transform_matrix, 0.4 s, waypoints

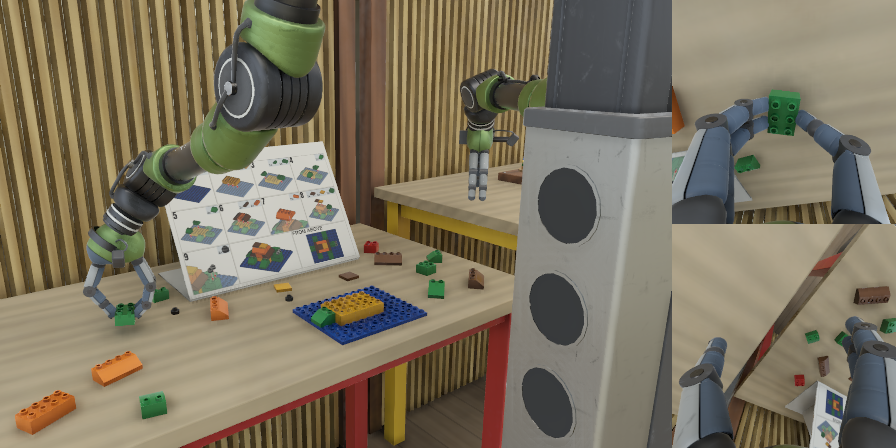R 590 -333 165, 0 0 -100, -80 60 0, 126, tips 0 -75 146, 12 74 147, -12 74 147. L 509 464 43, 0 0 -100, 10 99 0, 25, tips 0 20 144, 12 -22 146, -12 -22 146. Base. Camera -451 475 438, 88 -38 -27, -40 -92 -1
right matrix: -0.602 -0.798 -0.003 0.590 -0.798 0.602 -0.001 -0.333 0.003 0.001 -1.000 0.165; gripper: 0.126; thumb: 0.000 -0.075 0.146; index: 0.012 0.074 0.147; middle: -0.012 0.074 0.147
left matrix: -0.995 0.102 0.003 0.509 0.102 0.995 0.004 0.464 -0.003 0.004 -1.000 0.043; gripper: 0.025; thumb: 0.000 0.020 0.144; index: 0.012 -0.022 0.146; middle: -0.012 -0.022 0.146
base: 0.000 0.000 0.000

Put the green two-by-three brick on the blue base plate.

right matrix: -0.602 -0.798 -0.001 0.589 -0.798 0.602 0.000 -0.334 0.001 0.001 -1.000 0.165
left matrix: -0.857 0.515 0.002 0.474 0.515 0.857 -0.001 0.301 -0.002 0.001 -1.000 0.060; gripper: 0.010; thumb: 0.000 -0.012 0.127; index: 0.012 0.007 0.135; middle: -0.012 0.005 0.134
